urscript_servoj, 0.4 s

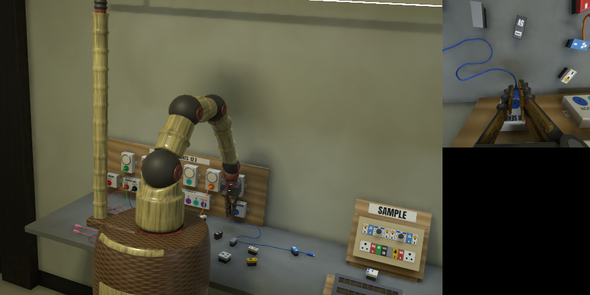R joints 2 41 43 60 1 22 -3, 753 -21 90, 24 0 -97, 1 100 0, 11. Torso joints 433. Base. Camera -1087 -596 968, 91 32 -27, 35 -93 8
servoj([0.0342, 0.7157, 0.7567, 1.0432, 0.0234, 0.3771, -0.0443])
rq_move(235)
set_torso([0.433])
set_base([0.000, 0.000, 0.0000])

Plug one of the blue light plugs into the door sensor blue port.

servoj([0.0365, 0.7196, 0.7552, 1.0399, 0.0249, 0.3780, -0.0478])
rq_move(255)
set_base([0.000, 0.000, -0.0001])
